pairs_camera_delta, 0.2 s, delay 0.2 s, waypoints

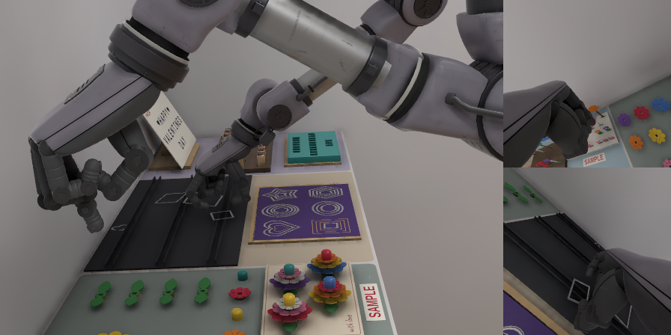R -60 77 1375, 7 95 30, -100 8 -4, 26, tips 15 18 108, 23 74 109, 5 44 74, -11 40 66, -27 38 59. L -134 45 616, 7 95 30, 99 -10 10, 0, tips 21 -44 80, 20 -47 125, 5 -44 74, -11 -40 66, -27 -37 59. Base. Camera 500, -7 -95 -30

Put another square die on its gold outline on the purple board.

R: position x=+2 y=+16 z=+5 grip=+1 thumb thumb_x=+0 thumb_y=+0 thumb_z=+0 index index_x=+0 index_y=+0 index_z=+0 middle middle_x=+0 middle_y=+0 middle_z=+0 ring ring_x=+0 ring_y=+0 ring_z=+0 little little_x=+0 little_y=+0 little_z=-1 | L: position x=+0 y=+0 z=+0 thumb thumb_x=+0 thumb_y=+0 thumb_z=+0 index index_x=+0 index_y=+0 index_z=+1 middle middle_x=+0 middle_y=+0 middle_z=+0 ring ring_x=+0 ring_y=+0 ring_z=+0 little little_x=+0 little_y=+0 little_z=+0 | base forward=+0 left=+0 turn_left=+0.0
